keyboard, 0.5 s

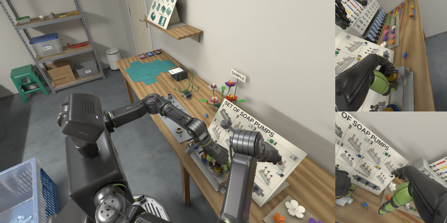R 259 579 367, 0 100 0, 89 0 45, 96, tips 15 -12 123, 21 106 124, 4 106 125, -13 107 122, -28 104 102. L 159 743 454, 6 100 -5, -83 8 56, 34, tips 15 -22 124, 24 -71 126, 7 -70 125, -10 -41 58, -22 -41 52. Base. Camera 849, -6 65 76, 100 9 0

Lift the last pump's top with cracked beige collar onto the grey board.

L> a1 r57 w3 i2 j3 x15 thumb -1 11 6 index 1 -6 2 middle -1 -5 2 ring 0 -2 -2 little 0 -1 -1
